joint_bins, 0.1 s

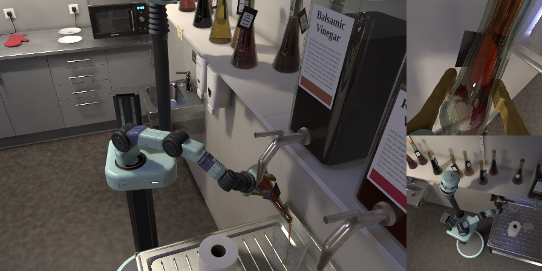R joints -52 68 50 66 57 -5, 218 482 1059, -41 72 -56, 11 -57 -82, 56. Torso joints 843. Camera 1060 128 1885, -81 12 -57, 14 99 1

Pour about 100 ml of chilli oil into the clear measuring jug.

128 128 127 128 128 130 118 128
